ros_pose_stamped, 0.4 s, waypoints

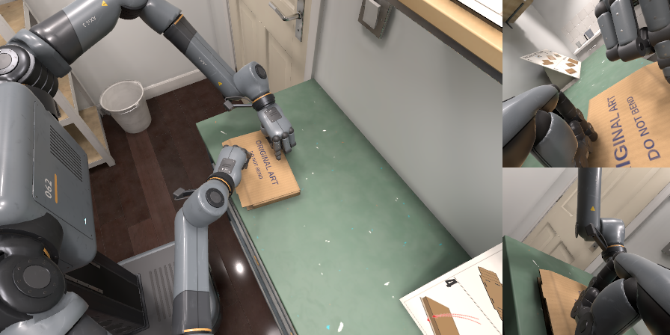R 457 45 68, 35 34 -87, 52 70 49, 0, tips 30 41 81, 23 47 124, 6 44 75, -13 40 67. L 580 48 41, 6 -32 -95, -16 93 -33, 0, tips 23 -44 81, 24 -50 125, 6 -44 75, -13 -40 67. Base. Camera 368 -411 756, 14 53 -84, 93 -36 -6
right_pose: {position: {x: 0.4566, y: 0.0455, z: 0.0683}, orientation: {x: 0.314, y: 0.914, z: 0.227, w: 0.116}}
right_gripper: {position: 0.0000}
right_thumb: {thumb_x: 0.0298, thumb_y: 0.0406, thumb_z: 0.0815}
right_index: {index_x: 0.0235, index_y: 0.0473, index_z: 0.1239}
right_middle: {middle_x: 0.0056, middle_y: 0.0440, middle_z: 0.0754}
right_ring: {ring_x: -0.0131, ring_y: 0.0402, ring_z: 0.0666}
left_pose: {position: {x: 0.5804, y: 0.0479, z: 0.0413}, orientation: {x: -0.084, y: 0.983, z: -0.164, w: 0.019}}
left_gripper: {position: 0.0000}
left_thumb: {thumb_x: 0.0233, thumb_y: -0.0439, thumb_z: 0.0806}
left_index: {index_x: 0.0237, index_y: -0.0499, index_z: 0.1246}
left_middle: {middle_x: 0.0056, middle_y: -0.0436, middle_z: 0.0749}
left_ring: {ring_x: -0.0131, ring_y: -0.0403, ring_z: 0.0672}
base: {forward: 0.0000, left: 0.0000, turn_left: 0.000}

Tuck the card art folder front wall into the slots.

right_pose: {position: {x: 0.4516, y: 0.0493, z: 0.0612}, orientation: {x: 0.170, y: 0.956, z: 0.228, w: 0.074}}
right_thumb: {thumb_x: 0.0264, thumb_y: 0.0407, thumb_z: 0.0795}
right_index: {index_x: 0.0235, index_y: 0.0513, index_z: 0.1249}
right_middle: {middle_x: 0.0056, middle_y: 0.0440, middle_z: 0.0753}
right_ring: {ring_x: -0.0130, ring_y: 0.0402, ring_z: 0.0665}
left_pose: {position: {x: 0.5797, y: 0.0510, z: 0.0301}, orientation: {x: -0.084, y: 0.984, z: -0.157, w: 0.018}}
left_thumb: {thumb_x: 0.0235, thumb_y: -0.0446, thumb_z: 0.0806}
left_index: {index_x: 0.0235, index_y: -0.0472, index_z: 0.1227}
left_middle: {middle_x: 0.0056, middle_y: -0.0434, middle_z: 0.0751}
left_ring: {ring_x: -0.0129, ring_y: -0.0399, ring_z: 0.0679}
